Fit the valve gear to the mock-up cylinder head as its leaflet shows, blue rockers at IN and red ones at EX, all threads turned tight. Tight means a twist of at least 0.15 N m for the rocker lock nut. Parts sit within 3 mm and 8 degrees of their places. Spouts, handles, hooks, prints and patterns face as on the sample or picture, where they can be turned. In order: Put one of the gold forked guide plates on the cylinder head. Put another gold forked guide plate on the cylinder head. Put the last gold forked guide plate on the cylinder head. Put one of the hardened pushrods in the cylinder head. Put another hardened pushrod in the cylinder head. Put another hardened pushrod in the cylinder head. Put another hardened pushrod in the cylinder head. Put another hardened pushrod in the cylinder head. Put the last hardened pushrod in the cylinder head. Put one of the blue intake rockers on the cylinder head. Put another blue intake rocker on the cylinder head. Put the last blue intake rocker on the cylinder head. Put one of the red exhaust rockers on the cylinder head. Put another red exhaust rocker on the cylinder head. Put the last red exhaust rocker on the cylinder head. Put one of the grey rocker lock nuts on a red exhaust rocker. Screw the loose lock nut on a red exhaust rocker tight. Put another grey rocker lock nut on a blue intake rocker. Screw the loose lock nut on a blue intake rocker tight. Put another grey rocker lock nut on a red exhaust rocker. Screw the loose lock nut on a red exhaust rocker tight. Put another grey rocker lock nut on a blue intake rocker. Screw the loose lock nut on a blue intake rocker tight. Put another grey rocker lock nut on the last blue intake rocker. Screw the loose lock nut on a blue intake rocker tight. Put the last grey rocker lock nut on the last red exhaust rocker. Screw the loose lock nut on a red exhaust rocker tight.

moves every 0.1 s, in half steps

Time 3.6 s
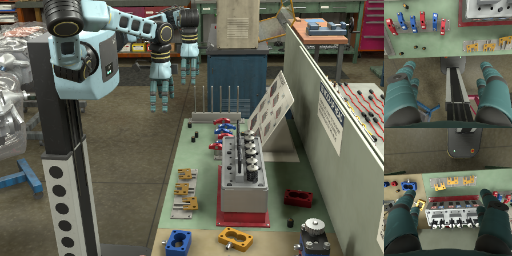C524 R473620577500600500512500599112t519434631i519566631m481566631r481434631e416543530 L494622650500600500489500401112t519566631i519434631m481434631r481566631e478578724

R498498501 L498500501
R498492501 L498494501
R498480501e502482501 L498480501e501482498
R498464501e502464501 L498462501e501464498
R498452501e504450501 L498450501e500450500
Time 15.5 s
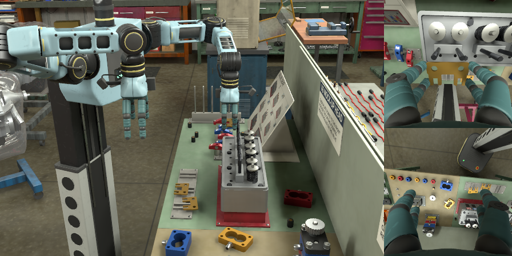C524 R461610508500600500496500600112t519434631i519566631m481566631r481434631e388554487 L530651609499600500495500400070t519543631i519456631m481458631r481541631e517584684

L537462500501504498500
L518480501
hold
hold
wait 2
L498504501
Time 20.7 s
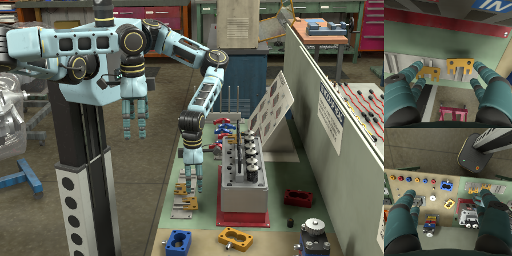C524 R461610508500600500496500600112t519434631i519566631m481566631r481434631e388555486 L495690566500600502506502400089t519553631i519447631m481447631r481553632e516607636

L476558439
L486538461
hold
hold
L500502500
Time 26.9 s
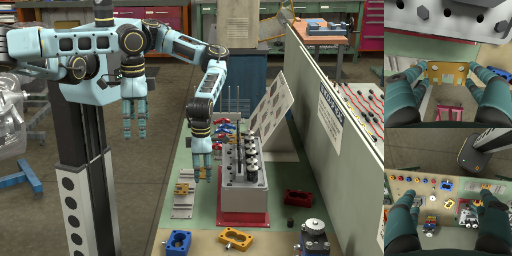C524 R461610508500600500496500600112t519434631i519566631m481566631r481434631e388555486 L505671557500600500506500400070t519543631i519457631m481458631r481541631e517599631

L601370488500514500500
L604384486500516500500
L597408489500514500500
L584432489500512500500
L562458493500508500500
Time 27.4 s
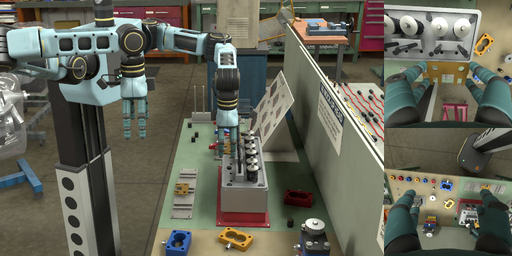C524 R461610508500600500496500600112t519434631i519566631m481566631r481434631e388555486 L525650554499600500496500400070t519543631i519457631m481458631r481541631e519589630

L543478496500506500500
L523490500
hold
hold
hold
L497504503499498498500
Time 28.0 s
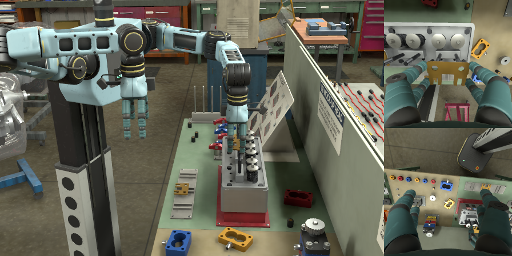C524 R461610508500600500496500600112t519434631i519566631m481566631r481434631e388555486 L530647553499600500493500400070t519543631i519457631m481458631r481541631e518587629

L498510501499496498500
L497520503499494498500
L499528504
L499536504500496500500
L499542504
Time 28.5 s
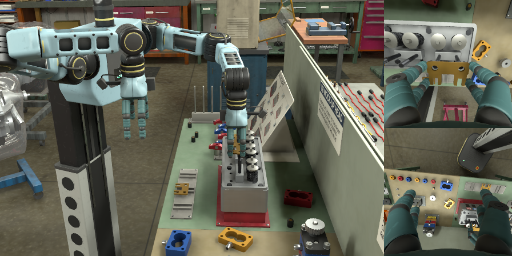C524 R461610508500600500496500600112t519434631i519566631m481566631r481434631e388555486 L530651553500600500496500400070t519543631i519457631m481458631r481541631e518589629

L497556503
L497566503
L498570501
L499568504
L499552504
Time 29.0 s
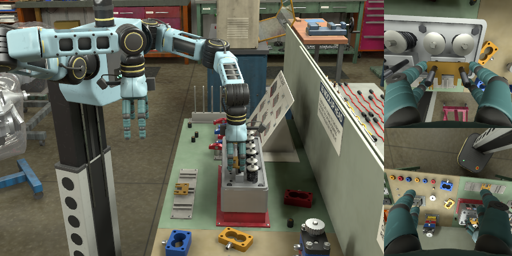C524 R461610508500600500496500600112t519434631i519566631m481566631r481434631e388555486 L530664553500600500497500400070t519543631i519457631m481458631r481541631e517595627

L499534504
hold
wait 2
Lt500493500i500511500m500511500r500490499
Lt500498500i500504500m500504500r500497500
Lt500501500i500499500m500499500r500501500
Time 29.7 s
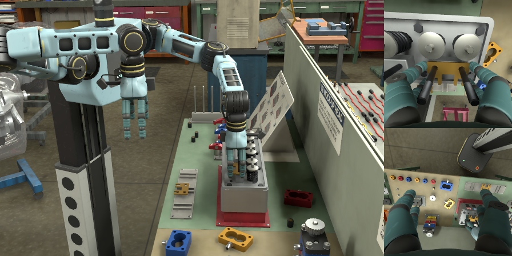C524 R461610508500600500496500600112t519434631i519566631m481566631r481434631e388555486 L530668553500600500497500400072t519545631i519456631m481457631r481542631e516597627

Lt500503500i500497500m500497500r500503500
Lt500505500i500495500m500495500r500505500
Lt500510500i500490500m500489500r500512500
Lt500507500i500492500m500492500r500510500
Lt500503500i500495500r500506500
Li500499500
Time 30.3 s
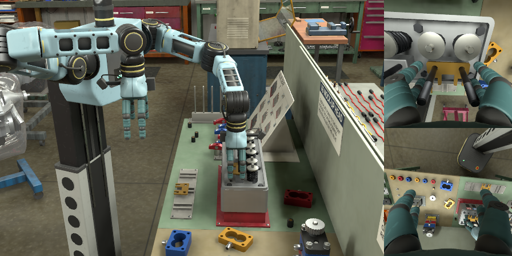C524 R461610508500600500496500600112t519434631i519566631m481566631r481434631e388555486 L530668553500600500497500400090t519553631i519447631m481447631r481553631e516597627

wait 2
L499486502
L499470504
L499440504
L494418505
L484416506
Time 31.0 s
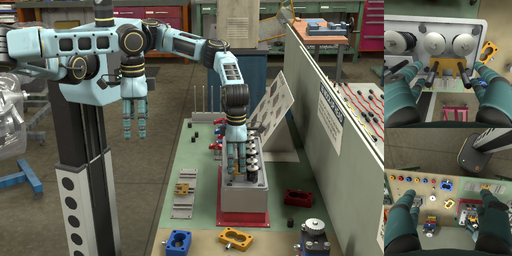C524 R461610508500600500496500600112t519434631i519566631m481566631r481434631e388555486 L530661553500600499497499400090t519553631i519447631m481447631r481553631e517594628

L466438511
L434488520500502500500
L404536530
L380580547
L371604558501502502500
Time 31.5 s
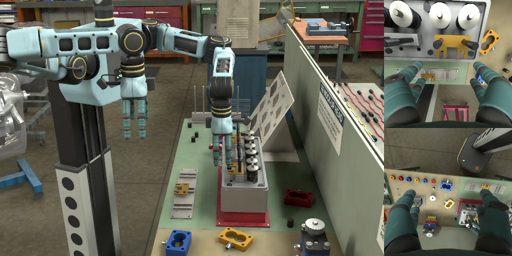C524 R461610508500600500496500600112t519434631i519566631m481566631r481434631e388555486 L517659557501600499496499400090t519553631i519447631m481447631r481553631e519593633

L371618571501504502500
L379624581
L389624589e491556537
L400620594499502502500
L416606588
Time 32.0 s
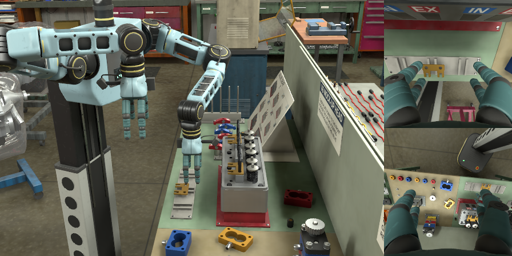C524 R461610508500600500496500600112t519434631i519566631m481566631r481434631e388555486 L494684572501600500494500400090t519553631i519447631m481447631r481553631e518604640

L434588577
L454562558
L470540537
L486520521500502500500
hold
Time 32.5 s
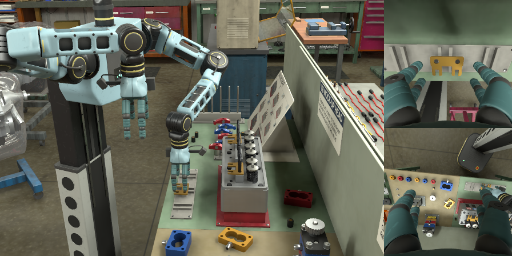C524 R461610508500600500496500600112t519434631i519566631m481566631r481434631e388555486 L485697583500600500494500400090t519553631i519447631m481447631r481553631e516611645

hold
L499500504
hold
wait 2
L499506502
L501516502
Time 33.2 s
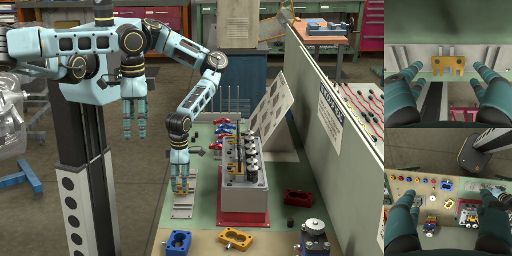C524 R461610508500600500496500600112t519434631i519566631m481566631r481434631e388555486 L485697583500600500493500400090t519553631i519447631m481447631r481553631e516611646

L501530502502498501500
L501540502
L501538502
L499530502
hold
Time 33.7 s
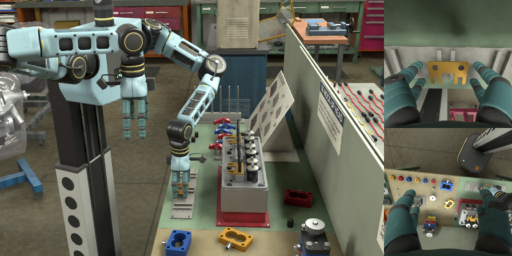C524 R461610508500600500496500600112t519434631i519566631m481566631r481434631e388554486 L485704583500600501494501400090t519553631i519447631m481447631r481553631e515614644

hold
L499502502
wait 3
Lt500494500i500505500m500505500r500496500
hold
Lt500494500i500505500m500505500r500496500
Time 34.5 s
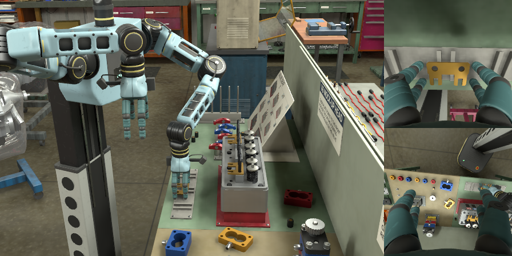C524 R461610508500600500496500600112t519434631i519566631m481566631r481434631e388554486 L485705583500600501494501400083t519549631i519450631m481450631r481550631e514615644

Lt500494500i500505500m500505500r500496500
Lt500494500i500505500m500505500r500496500
Lt500494500i500505500m500505500r500496500
Lt500499500i500501500m500505500r500496500
Lm500505500r500496500
Lm500501500r500495500
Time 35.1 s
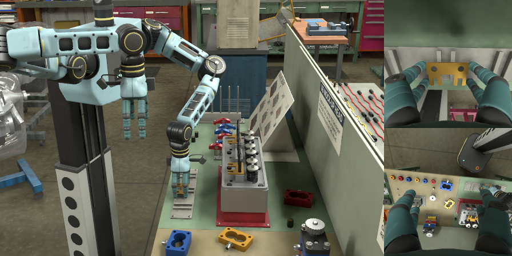C524 R461610508500600500496500600112t519434631i519566631m481566631r481434631e388554486 L485705583500600501494501400074t519544631i519454631m481457631r481544631e514615644

Lm500499500
Lr500500499
Lt500496500i500506500m500507500r500496500
Lt500492500i500512500m500514500r500491500
Lt500489500i500516500m500516499r500486499
hold
Lr500486499
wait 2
L499492502
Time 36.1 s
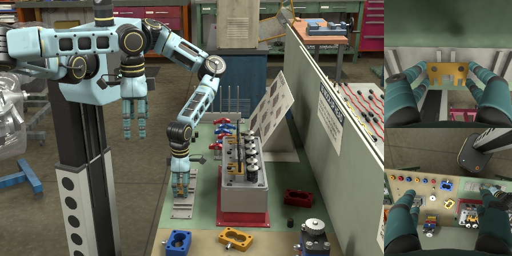C524 R461610508500600500496500600112t519434631i519566631m481566631r481434631e388554486 L485705583500600501494501400070t519542631i519456631m481458631r481541631e514615644

L499484502
L499472502
L497462503
L499462504
L498468501
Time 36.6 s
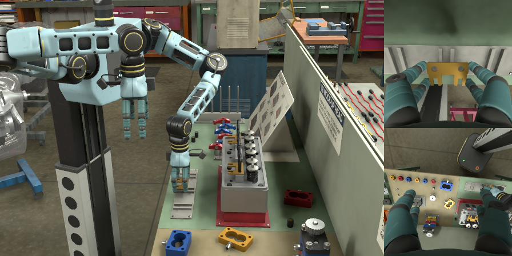C524 R461610508500600500496500600112t519434631i519566631m481566631r481434631e388555486 L485699583500600500494500400070t519542631i519456631m481458631r481541631e516612645

L499480502
hold
hold
hold
hold
L510484503
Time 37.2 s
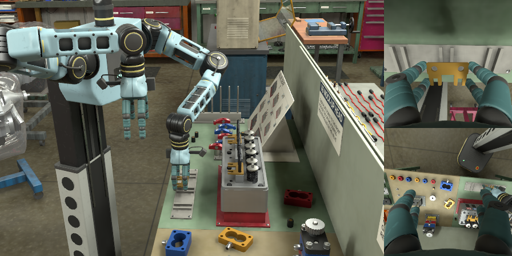C524 R461610508500600500496500600112t519434631i519566631m481566631r481434631e388555486 L485697583500600501494501400070t519542631i519456631m481458631r481541631e516611645

L525468501
L552436500
L577408499
L598384499
L609370498e528416539
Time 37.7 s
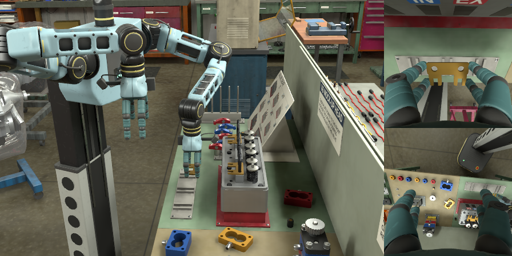C524 R461610508500600500496500600112t519434631i519566631m481566631r481434631e388555486 L498682583500600500494500400070t519542631i519456631m481458631r481541631e520603650

L618366497
L620366495
L620372495
L615382498500502500500
L602398498
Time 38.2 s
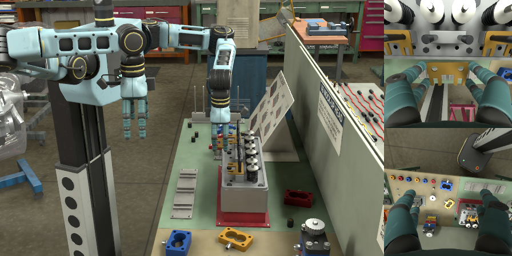C524 R461610508500600500496500600112t519434631i519566631m481566631r481434631e388555486 L522657581500600500493500400070t519542631i519456631m481458631r481541631e523589656

L584416499
L560442501498500499500
L537462500
L520480502
L508490502
